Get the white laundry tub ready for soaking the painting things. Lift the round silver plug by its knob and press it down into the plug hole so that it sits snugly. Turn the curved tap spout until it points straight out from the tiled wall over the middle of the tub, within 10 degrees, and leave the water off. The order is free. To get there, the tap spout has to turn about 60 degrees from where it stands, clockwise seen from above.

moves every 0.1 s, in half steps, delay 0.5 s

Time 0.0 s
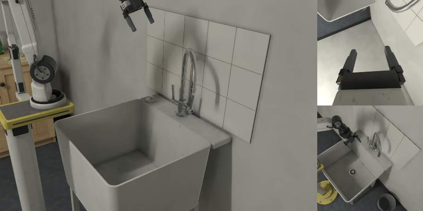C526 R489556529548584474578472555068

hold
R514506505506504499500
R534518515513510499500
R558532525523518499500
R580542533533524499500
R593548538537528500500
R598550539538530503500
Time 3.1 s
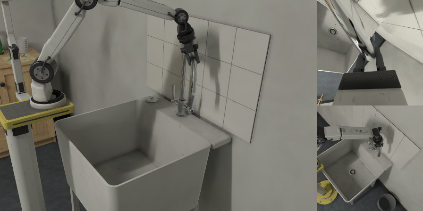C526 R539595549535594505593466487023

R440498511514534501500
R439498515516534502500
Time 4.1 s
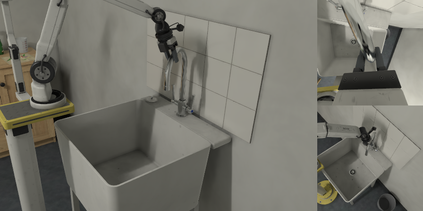C526 R517595554535593507575476438023

R489500512
R496500505502502501500
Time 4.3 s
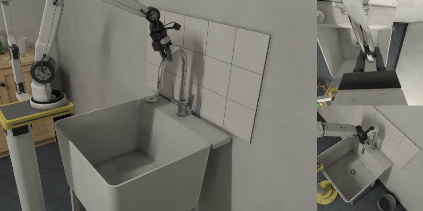C526 R513595556535593508569480431023

hold
hold
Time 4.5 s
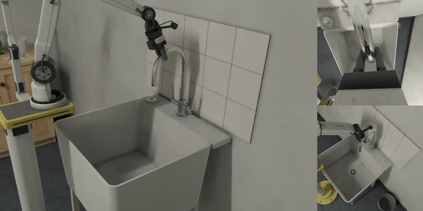C526 R508595560535593509560485421023

R500500500499498502527
hold
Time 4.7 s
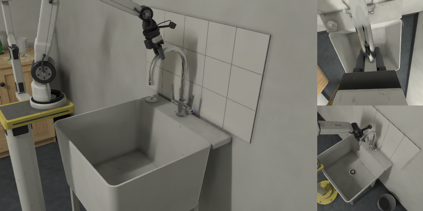C526 R505595564535593511554489417023

hold
hold
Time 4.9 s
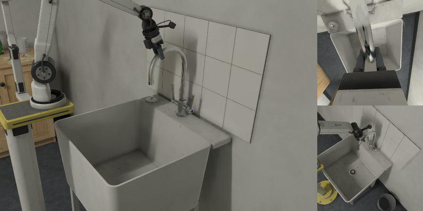C526 R505595564535593511554490416023

R500500500500500500514
R494486498
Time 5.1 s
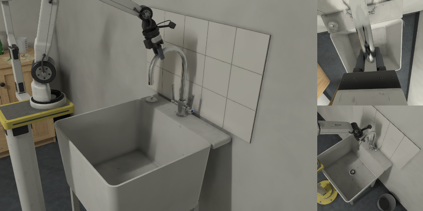C526 R505595564535593511554490416025

R485464497
R474442508503500500500
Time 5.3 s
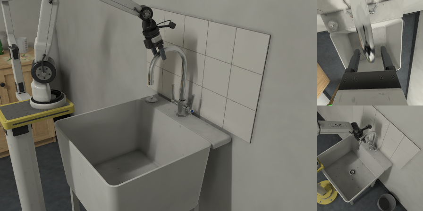C526 R505595564534593510554490417050

R465432531502496501497
R460440562503488502500
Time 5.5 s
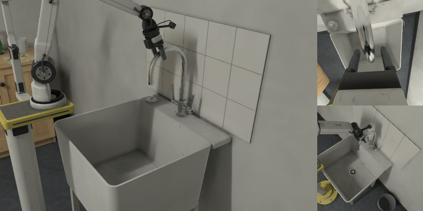C526 R505595564534593510554490417060

R459464589503482502497
R466498601503482502500
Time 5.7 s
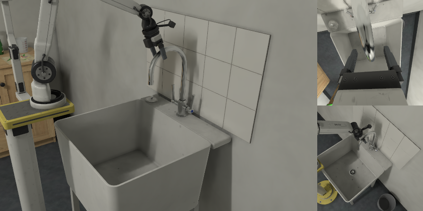C526 R505594564534593510554490417064

R473532602503484502497
R482562589503488502500
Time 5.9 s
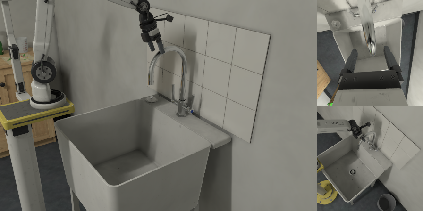C526 R501586565534593512554490417062

R488584573503492502497
R495598561503496502500
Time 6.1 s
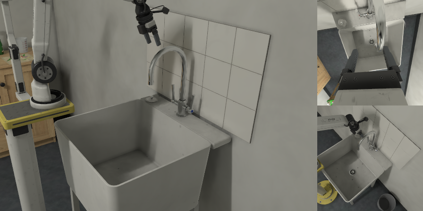C526 R497581572533593514559492419058

R500602554503496502500
R502602551
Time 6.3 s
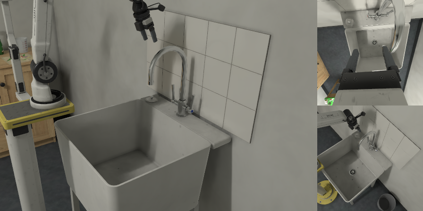C526 R493582583531594517564493423055

R501604550503498502495
R499604552
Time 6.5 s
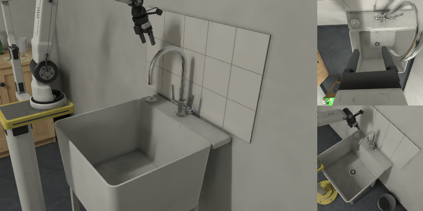C526 R491589592530594519567494426052

R499602552503500502497
R502600551
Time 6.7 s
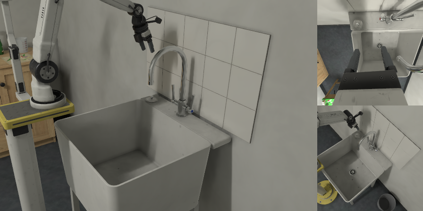C526 R491597597529594520568495426052

R501602550500498503500
R501598546500498503500
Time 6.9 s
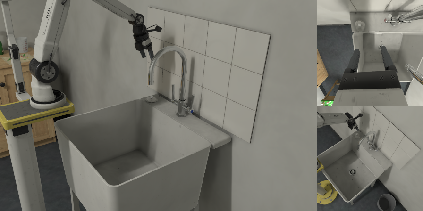C526 R491608602528594521568496427052

R503592540502500501500
R508578530
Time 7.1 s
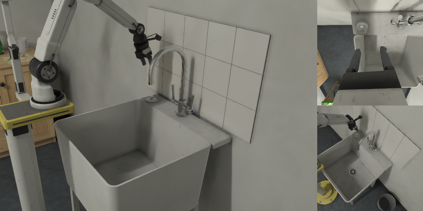C526 R491621609527594522569497428044

R509564519502500501497
R507542510502500501497
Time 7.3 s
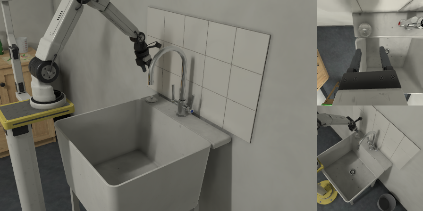C526 R491632615526594523569498427044

R505522504
R502510501
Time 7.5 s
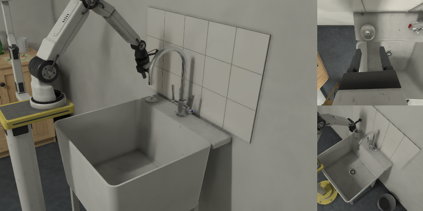C526 R491642619525594523569499428044

hold
hold
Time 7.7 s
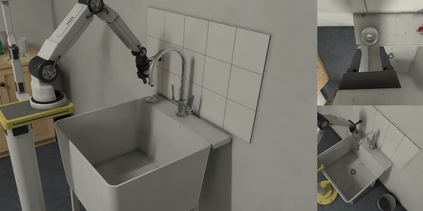C526 R492649622525594523569499428044

R502504501
R505518504
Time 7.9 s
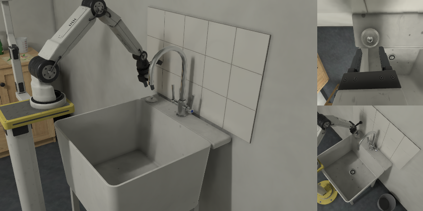C526 R493654623524594523569500428041

R507536508500500500496
R510548510
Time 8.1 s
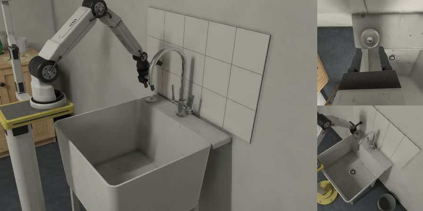C526 R493655623525594524569500428041

R510550510
R509544509
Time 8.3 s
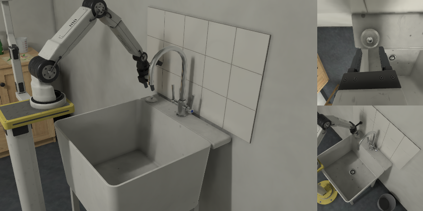C526 R493655623525594524569500428041

R507536508
R505524506
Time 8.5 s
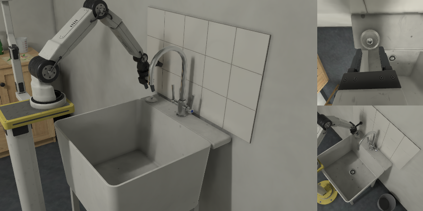C526 R494658624525594524569500428041

R504512505
R502506501
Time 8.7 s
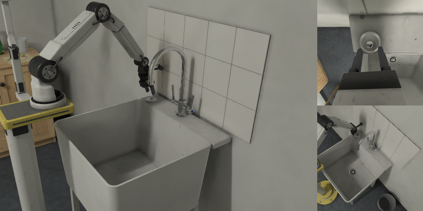C526 R495663625525594524569500428037

hold
hold
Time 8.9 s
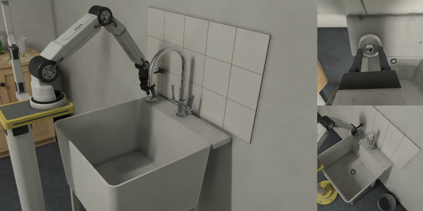C526 R495666625525594524569500428037

R500498500500500500463
hold
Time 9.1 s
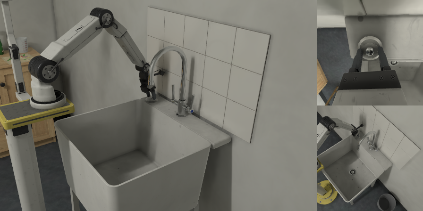C526 R496669626525594524569500428037

hold
hold
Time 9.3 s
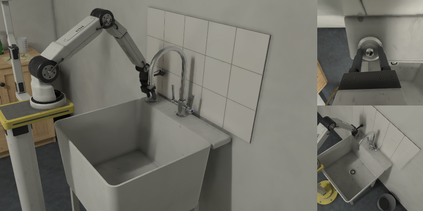C526 R496670626525594524569500428037

hold
hold
R487482491
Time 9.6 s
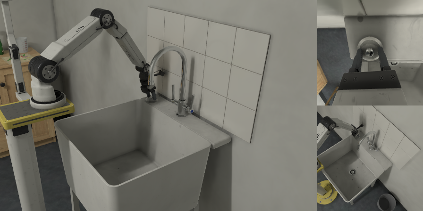C526 R496670626525594524569500428035

R475464477
R469462450500502500500
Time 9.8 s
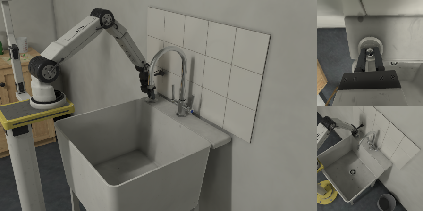C526 R496670626525594524569500428019

R468474422500508500500
R468492402500512500500
R469510393500514500500
R471532394500516500500
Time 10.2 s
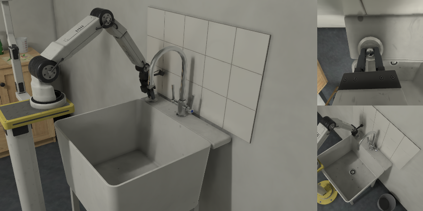C526 R495669626525594524569500428019

R472550400500516500500
R471562404499514502500
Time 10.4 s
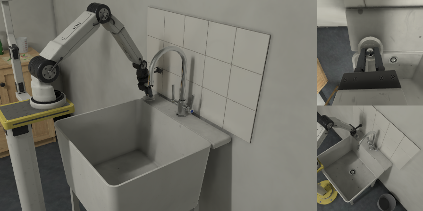C526 R492664621525594524569500427019

R472570410499514502500
R471576414500516500500
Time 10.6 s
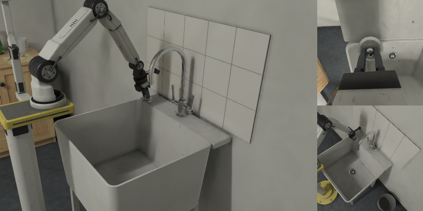C526 R489663611526594523566500424019

R471578417498516499500
R472580420498518499500
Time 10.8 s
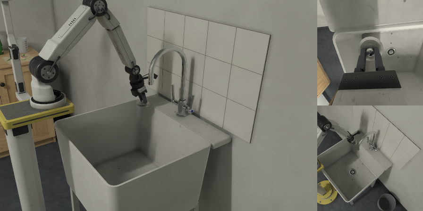C526 R486666600527594521561500421019

R473582421500518500500
R479586423500520500500
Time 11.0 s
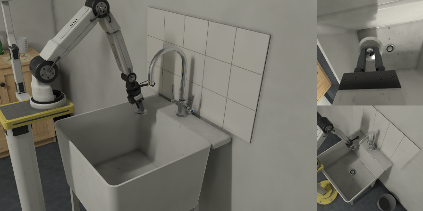C526 R483671592528594520558500418019

R485588425500520500500
R496592430500520500500
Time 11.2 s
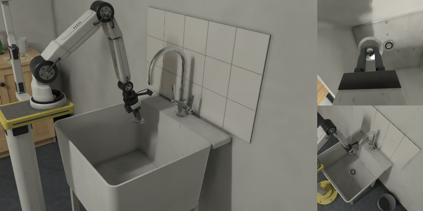C526 R481678583529594519553500415019

R506594438500520500500
R516592447500518500500
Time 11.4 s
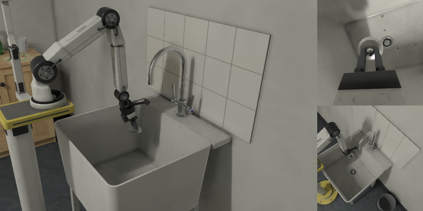C526 R478687574530594516548500412019

R521584458500516500500
R521568468500512500500
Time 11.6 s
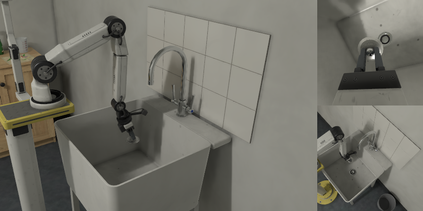C526 R475695566531594515542500409019

R518550476497510500500
R511530485
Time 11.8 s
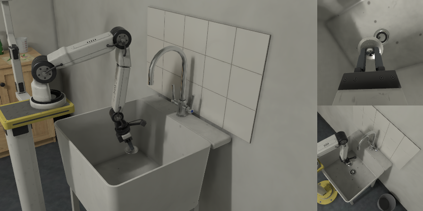C526 R474708557532594512534500406019

R505516494500504500500
R502506497
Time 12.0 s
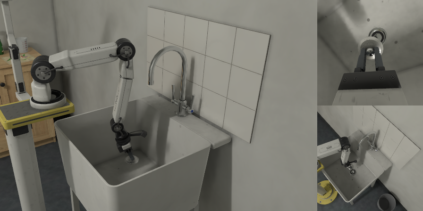C526 R475715552533594510528500404019

R501502498
hold
